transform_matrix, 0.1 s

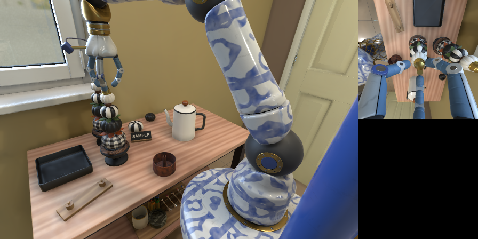R 539 191 1077, 2 2 -100, 87 -49 1, 38, tips 0 -27 145, 25 10 145, -20 16 145. Base. Camera -50 359 1258, 68 -56 -47, -62 -78 4
matrix: 0.489 0.872 0.021 0.539 0.872 -0.489 0.015 0.191 0.024 0.011 -1.000 1.077; gripper: 0.038; thumb: 0.000 -0.027 0.145; index: 0.025 0.010 0.145; middle: -0.020 0.016 0.145
base: 0.000 0.000 0.000

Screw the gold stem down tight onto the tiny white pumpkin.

matrix: 0.484 0.869 0.103 0.526 0.870 -0.491 0.048 0.186 0.093 0.067 -0.993 1.099; gripper: 0.059; thumb: 0.000 -0.038 0.146; index: 0.034 0.019 0.146; middle: -0.032 0.020 0.146
